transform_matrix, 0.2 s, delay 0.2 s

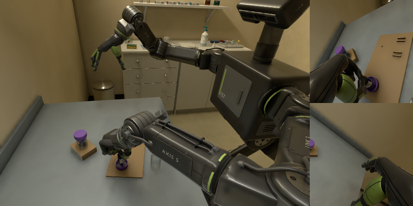R 550 -213 998, 0 0 -100, 100 0 0, 96, tips 15 -12 123, 21 106 124, 4 106 125, -13 107 122, -28 104 102. L 521 109 816, 2 -2 -100, -62 78 -3, 0, tips 17 -40 105, 20 -50 106, 7 -43 67, -9 -40 59, -21 -40 54. Base. Camera 500 518 1272, -18 -83 -53, -98 18 5
right matrix: 0.000 1.000 -0.003 0.550 1.000 0.000 0.000 -0.213 0.000 -0.003 -1.000 0.998; gripper: 0.096; thumb: 0.015 -0.012 0.123; index: 0.021 0.106 0.124; middle: 0.004 0.106 0.125; ring: -0.013 0.107 0.122; little: -0.028 0.104 0.102
left matrix: -0.784 -0.621 0.025 0.521 -0.621 0.783 -0.018 0.109 -0.008 -0.030 -1.000 0.816; gripper: 0.000; thumb: 0.017 -0.040 0.105; index: 0.020 -0.050 0.106; middle: 0.007 -0.043 0.067; ring: -0.009 -0.040 0.059; little: -0.021 -0.040 0.054
base: 0.000 0.000 0.000

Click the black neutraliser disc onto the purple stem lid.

left matrix: -0.784 -0.620 0.022 0.521 -0.621 0.784 -0.013 0.110 -0.009 -0.024 -1.000 0.821; thumb: 0.018 -0.033 0.106; index: 0.018 -0.060 0.107; middle: 0.006 -0.044 0.070; ring: -0.010 -0.040 0.062; little: -0.021 -0.040 0.057
